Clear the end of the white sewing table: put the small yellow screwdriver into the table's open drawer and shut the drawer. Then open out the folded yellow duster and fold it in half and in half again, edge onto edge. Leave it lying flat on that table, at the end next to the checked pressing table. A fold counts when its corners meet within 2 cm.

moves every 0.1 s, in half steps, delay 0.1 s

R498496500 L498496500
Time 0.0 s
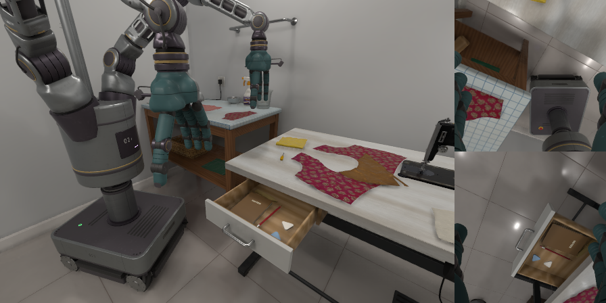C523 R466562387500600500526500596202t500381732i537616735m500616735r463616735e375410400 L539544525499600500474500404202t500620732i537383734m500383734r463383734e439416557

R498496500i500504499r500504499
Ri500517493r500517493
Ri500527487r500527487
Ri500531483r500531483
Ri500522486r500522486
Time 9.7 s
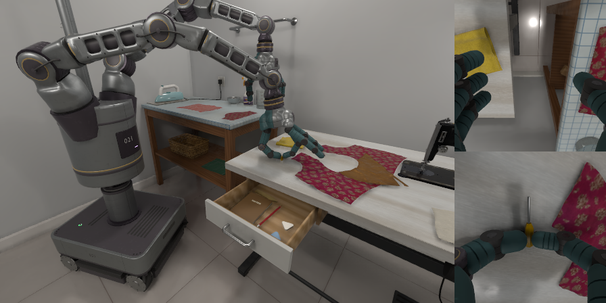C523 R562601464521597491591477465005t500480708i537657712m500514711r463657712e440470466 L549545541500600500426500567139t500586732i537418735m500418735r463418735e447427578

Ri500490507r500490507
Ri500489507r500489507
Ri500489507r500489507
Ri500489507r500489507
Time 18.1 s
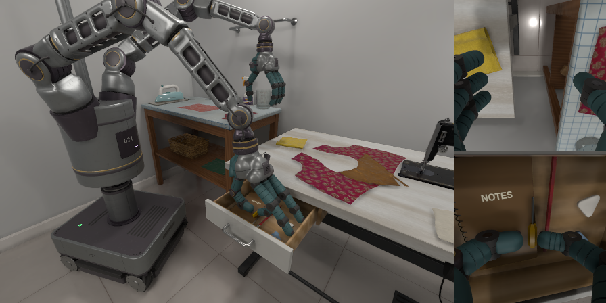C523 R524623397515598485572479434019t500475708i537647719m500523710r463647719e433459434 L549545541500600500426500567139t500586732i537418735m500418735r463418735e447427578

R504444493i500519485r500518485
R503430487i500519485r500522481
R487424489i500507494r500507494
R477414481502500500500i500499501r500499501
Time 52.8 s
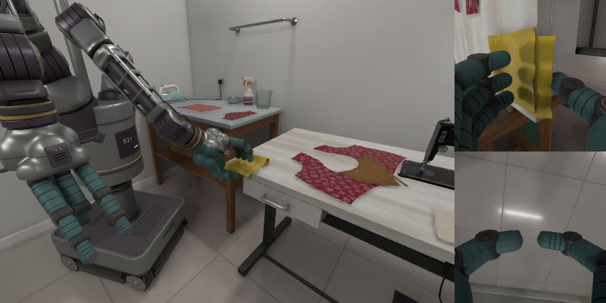C523 R406583347500600500585500448020t500474708i537664706m500523711r463664706e358406394 L510599445564564542456576453055t500543731i537460734m500459734r463461734e380469447

L495492497t500496500i500504500m500504500r500504500
Lt500496500i500504500m500504500r500505500
L496494499t500496500i500504500m500504500r500505500
L496494499t500496500i500504500m500504500r500505500
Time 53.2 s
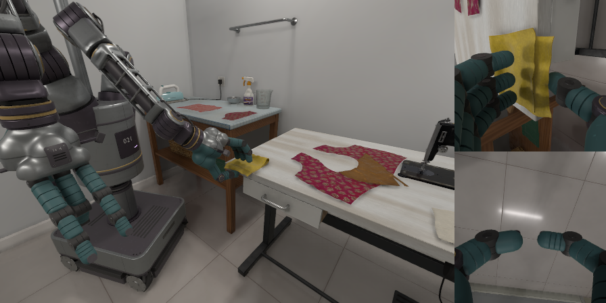C523 R406583347500600500585500448020t500474708i537664706m500523711r463664706e358406394 L510598444565563542456576453046t500538731i537465734m500464734r463466734e379469447

L495494497t500496500i500504500m500504500r500504500
L496494499i500504500m500504500r500505500
L496494499t500497500i500504500m500504500r500504500
Lt500497500i500504500m500504500r500505500
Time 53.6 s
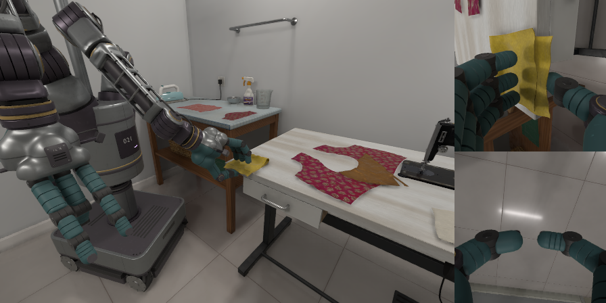C523 R406583347500600499585500448020t500474708i537664706m500523711r463664706e358406394 L509598443565563542456577453036t500534731i537470734m500470734r463472734e378468447

L498496499t500497500i500504500m500504500r500504500
L496496499t500493500i500504500m500504500r500505500
L496496499t500497500i500504500m500504500r500504500
L496494499t500497500i500504500m500504500r500505500
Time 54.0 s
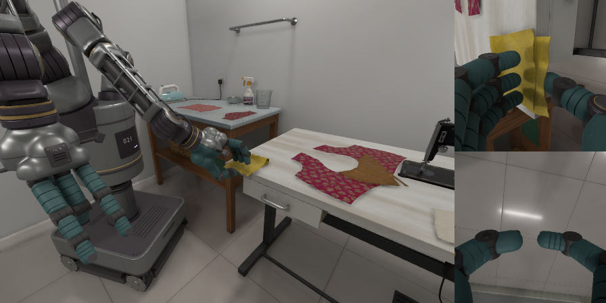C523 R406583347500600499585500448020t500474708i537664706m500523711r463664706e358406394 L509598443565563542456576453027t500529731i537474734m500474734r463477734e378468447

L496496499t500497501i500504501m500504501r500505500
L496496499i500504501m500504501r500505500
L496496499t500496500i500505500m500505500r500505500
Lt500495500i500506500m500506500r500505500
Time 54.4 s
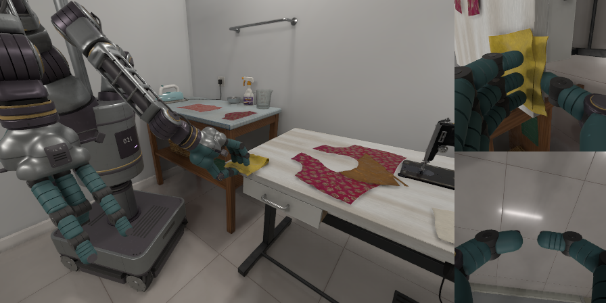C523 R406583347500600499585500448020t500474708i537664706m500523711r463664706e358406394 L508597442565563542456576453019t500526732i537479735m500479735r463483735e377468447

L496496501t500495500i500506500m500506500r500505500
Lt500495500i500505500m500505500r500505500
L499498502t500495500i500506500m500506500r500505500
L501492504499500502500t500495500i500506500m500506500r500505500
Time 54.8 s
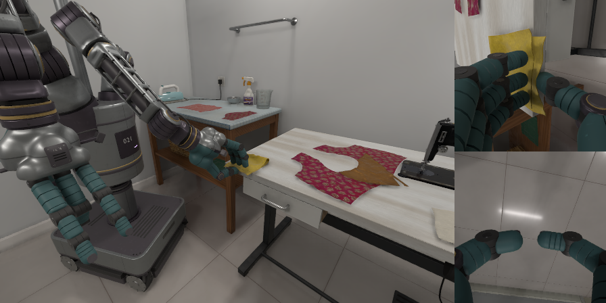C523 R406583347500600499585500448020t500474708i537664706m500523711r463664706e358406394 L508597442565563542456576453007t500520732i537486735m500485735r463488735e377468447

L506474509494500508500t500495500i500506500m500506500r500505500e530458519
L512452515487500512500t500495500i500506500m500506500r500505500e544420536
L518434520480500518500t500494500i500505500r500503500e557392553
L519426526478500520500t500498499i500501499m500503498e568382571
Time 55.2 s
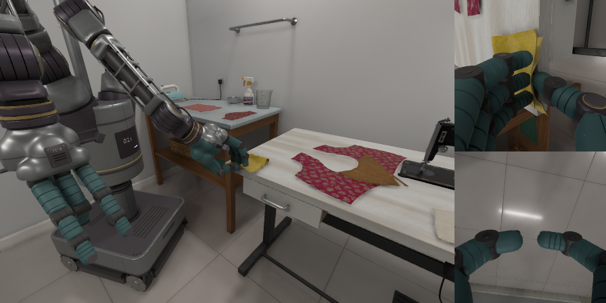C523 R406583347500600500585500448020t500474708i537664706m500523711r463664706e358406394 L509592443562569538452571449000t500517733i537493735m500489736r463494735e383454453

L522418527477500522500t500493497i500503498m500507497r500503499
L524414529475498523500t500489495i500505498m500510496r500504498
L529408532475498525500t500486494i500506498m500511496r500505497
L529406534475498525500r500504498
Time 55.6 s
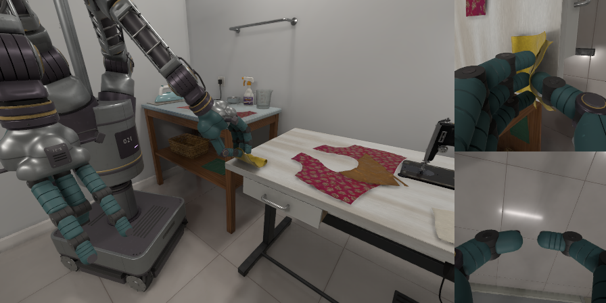C523 R406583347500600500585500448020t500474708i537664706m500523711r463664706e358406394 L513577448551582525443554439000t500516733i537497733m500489736r463498733e397429473

L529404534475498525500
L526404530475500525500r500501500
L521402526477500522500
L518402520479498522500
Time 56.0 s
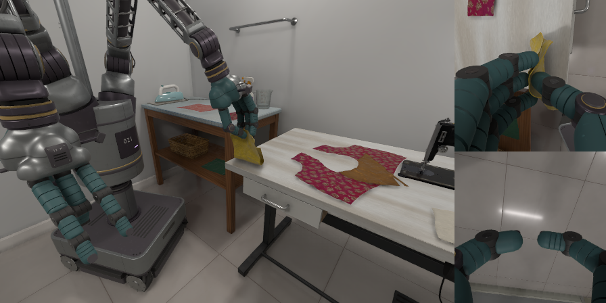C523 R406583347500600500585500448020t500474708i537664706m500523711r463664706e358406394 L518559453537592511436534431000t500516733i537500732m500489736r463501732e411413499

L509402512480498520500
L506402507480500520500
L499404502482500517500
L496404499484500517500
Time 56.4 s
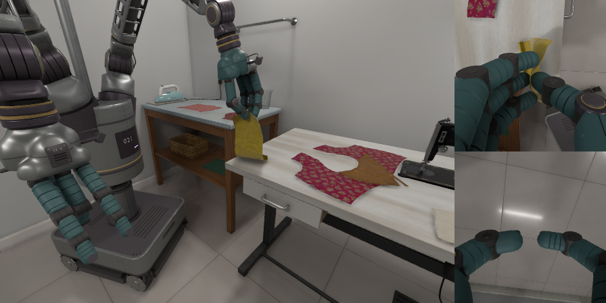C523 R406583347500600500585500448020t500474708i537664706m500523711r463664706e358406394 L520540454525597498433516428000t500515732i537500732m500488736r463501732e416406518

L492408492486500516500t500488495
L486418485487500514500
L469444469490500511500
L451472453
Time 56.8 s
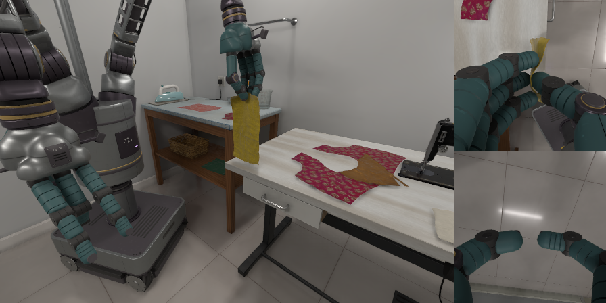C523 R406583347500600500585500448020t500474708i537664706m500523711r463664706e358406394 L517523452516598489432502427000t500515732i537500732m500488736r463501732e417403525

L438492437499500502500
L440500437
L450502451
L465502470
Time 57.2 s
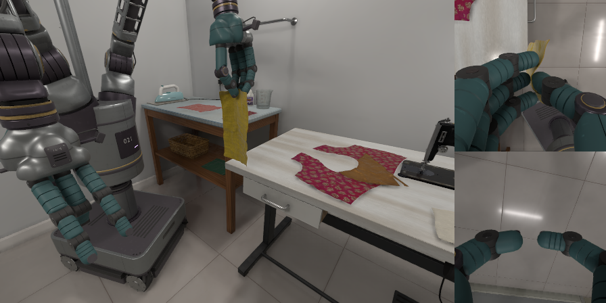C523 R406583347500600500585500448020t500474708i537664706m500523711r463664706e358406394 L506521439514598488432501427000t500515732i537500732m500488736r463501732e412401520

L482498488
hold
R500496502
hold
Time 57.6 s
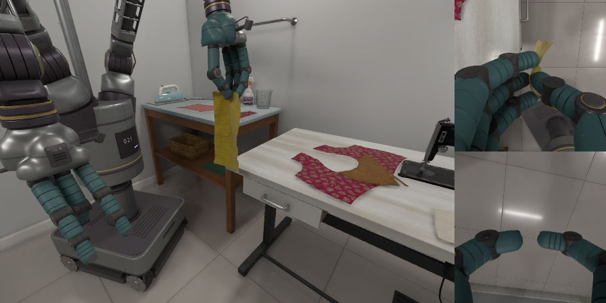C523 R406583347500600499585500448020t500474708i537664706m500523711r463664706e358406394 L503522436514598488432501427000t500515732i537500732m500488736r463501732e411401519

hold
L499496502498500500500
hold
hold
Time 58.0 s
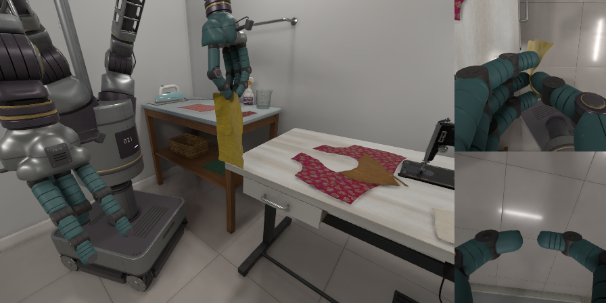C523 R406583347500600500585500448020t500474708i537664706m500523711r463664706e358406394 L503522436514598487432500427000t500515732i537500732m500488736r463501732e411401519

R497496503
hold
hold
hold
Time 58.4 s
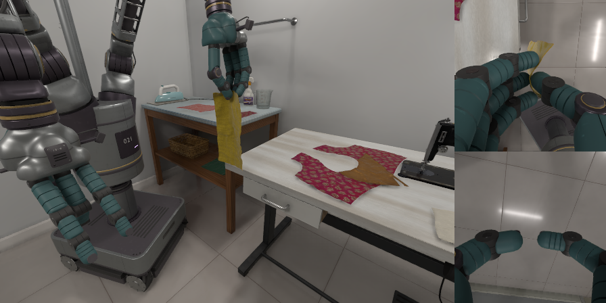C523 R406583347500600499585500448020t500474708i537664706m500523711r463664706e358406394 L503522436514598487432500427000t500515732i537500732m500488736r463501732e411401520

hold
hold
hold
hold
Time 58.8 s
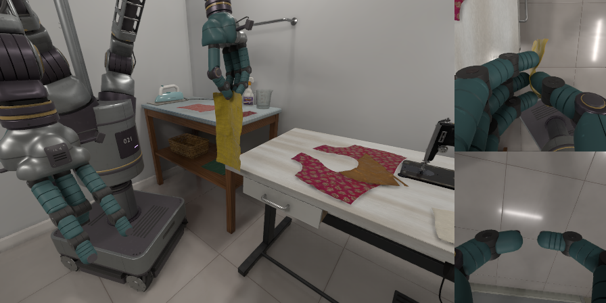C523 R406583347500600499585500448020t500474708i537664706m500523711r463664706e358406394 L503522436514598487432500427000t500515732i537500732m500488736r463501732e411401520

hold
hold
hold
hold
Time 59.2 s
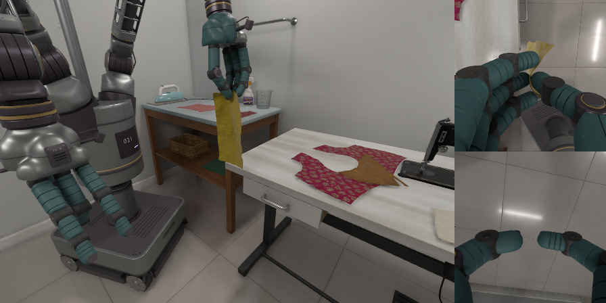C523 R406583347500600499585500448020t500474708i537664706m500523711r463664706e358406394 L503522436514598487432500427000t500515732i537500732m500488736r463501732e411401520

hold
hold
hold
hold
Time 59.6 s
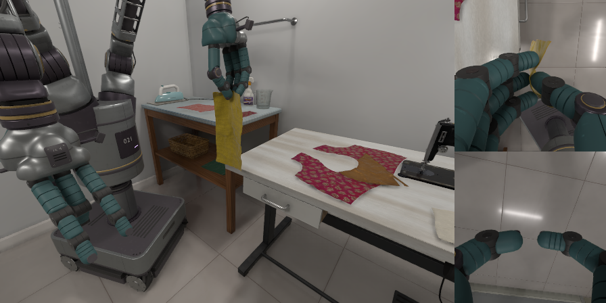C523 R406583347500600499585500448020t500474708i537664706m500523711r463664706e358406394 L503522436514598487432500427000t500515732i537500732m500488736r463501732e411401520

hold
hold
hold
hold
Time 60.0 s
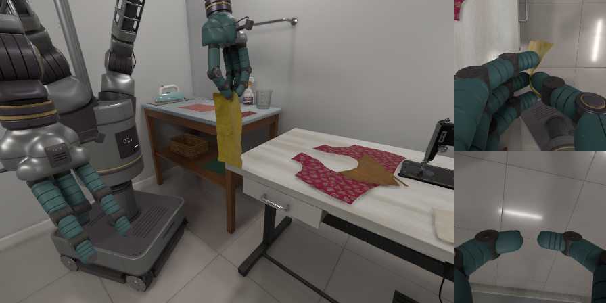C523 R406583347500600499585500448020t500474708i537664706m500523711r463664706e358406394 L503522436514598487432500427000t500515732i537500732m500488736r463501732e411401520

hold
hold
hold
hold
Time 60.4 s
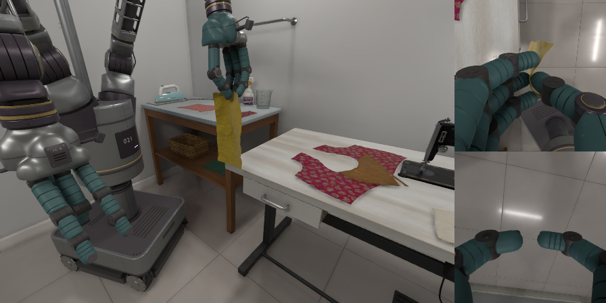C523 R406583347500600499585500448020t500474708i537664706m500523711r463664706e358406394 L503522436514598487432500427000t500515732i537500732m500488736r463501732e411401520

hold
hold
hold
hold
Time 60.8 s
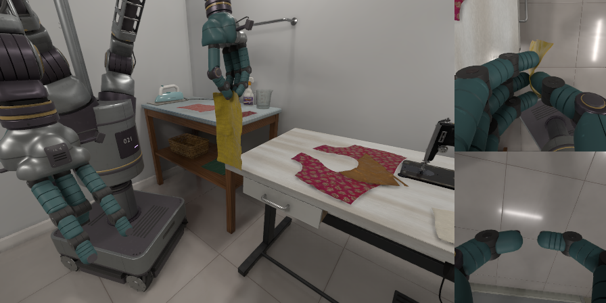C523 R406583347500600499585500448020t500474708i537664706m500523711r463664706e358406394 L503522436514598487432500427000t500515732i537500732m500488736r463501732e411401520

hold
hold
hold
hold
L496516499
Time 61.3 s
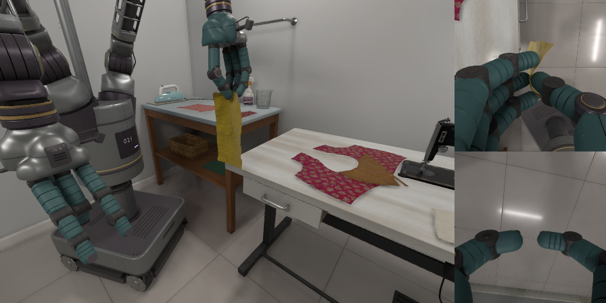C523 R406583347500600499585500448020t500474708i537664706m500523711r463664706e358406394 L503522436514598487432500427000t500515732i537500732m500488736r463501732e411401520

L491536498
R500496502 L489558497
L489564499
L498560507498500500500
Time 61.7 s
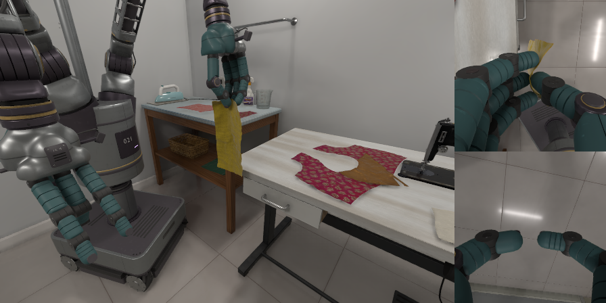C523 R406583347500600499585500448020t500474708i537664706m500523711r463664706e358406394 L502532435514598487432500427000t500515732i537500732m500488736r463501732e413403517

L511548520495500503500
L536530544491500506500
L554518567488500509500
L568508580487500512500
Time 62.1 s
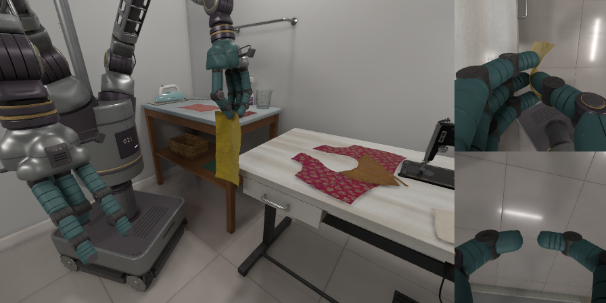C523 R406583347500600499585500448020t500474708i537664706m500523711r463664706e358406394 L509541444509598482432493427000t500515732i537500732m500488736r463501732e420407521

L570504581485500512500
L570508579487500512500
L567518576487500512500
L562530571488500511500
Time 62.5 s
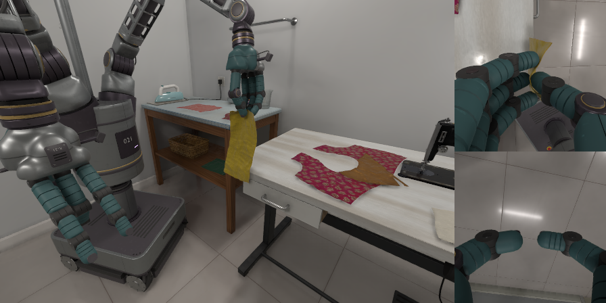C523 R406583347500600499585500448020t500474708i537664706m500523711r463664706e358406394 L521544457501597475433482428000t500515732i537500732m500488736r463501732e433414534

L559542569488498509500
L553554563487498507500
L553562561489498507500
L548566558489500507500
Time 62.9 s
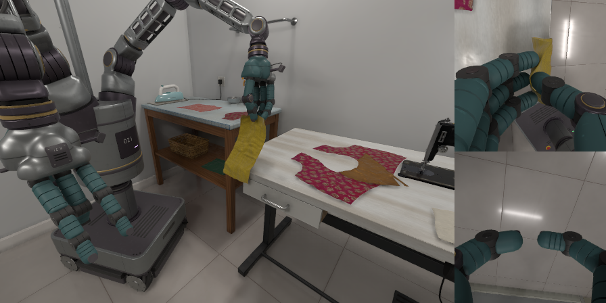C523 R406583347500600499585500448020t500474708i537664706m500523711r463664706e358406394 L533554470494594467435472430000t500515732i537500732m500488736r463501732e445426543

L548568558491500506500
L547568556491498506500
L545566553491498506500
L539558546491498504500
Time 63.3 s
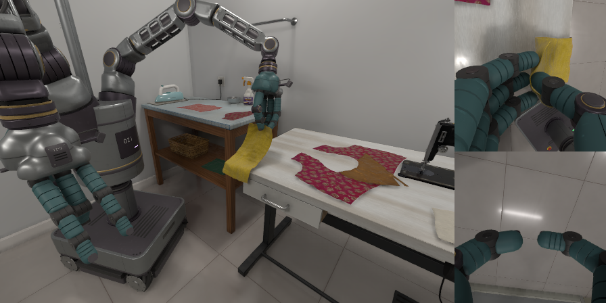C523 R406583347500600499585500448020t500474708i537664706m500523711r463664706e358406394 L544570482488591461437463432000t500515732i537500732m500488736r463501732e456442549

L530550536492500502500
L524542529492498502500
L521542526495498503500
L522542527495498503500
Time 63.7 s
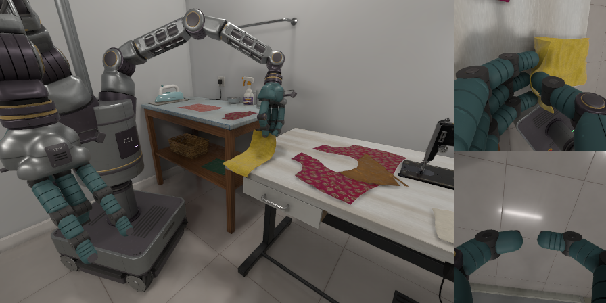C523 R406583347500600499585500448020t500474708i537664706m500523711r463664706e358406394 L548579487485589457439458433000t500515732i537500732m500488736r463501732e462455553

L521544526495500503500
L521544526492500502500
L519542526493500504500
L516538523495498503500
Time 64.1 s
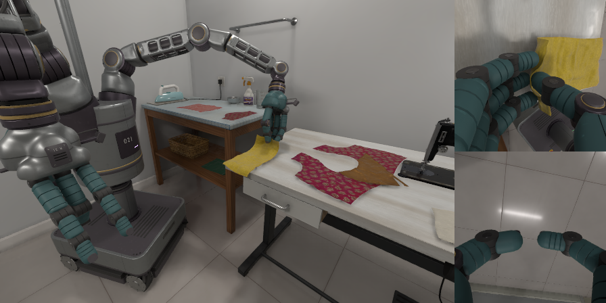C523 R406583347500600499585500448020t500474708i537664706m500523711r463664706e358406394 L553588491482587454440453435000t500515732i537500732m500488736r463501732e467470555

L515532519497498503500
L507518511
hold
hold
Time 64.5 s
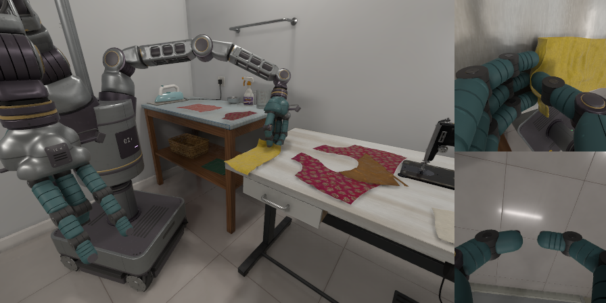C523 R406583347500600499585500448020t500474708i537664706m500523711r463664706e358406394 L555593494481586452441451436000t500515732i537500732m500488736r463501732e468479555

L498494500500500498500
hold
hold
hold
L499496502
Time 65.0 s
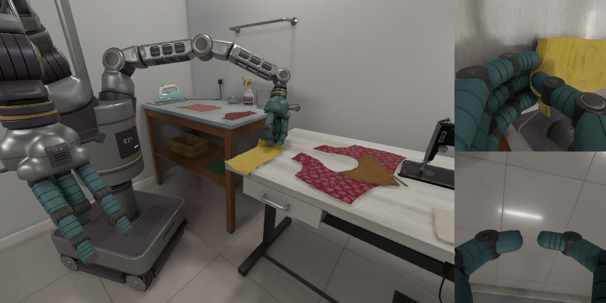C523 R406583347500600499585500448020t500474708i537664706m500523711r463664706e358406394 L555593494481586452441451436000t500515732i537500732m500488736r463501732e468478555

L499494504t500493496i500495501m500507496r500495501
L499494502t500502498i500486502m500498498r500485502
L496494501t500508499i500480502m500492498r500480502
L493494498t500509501m500491499r500484502
L496492499t500503501i500495501m500497500r500495501
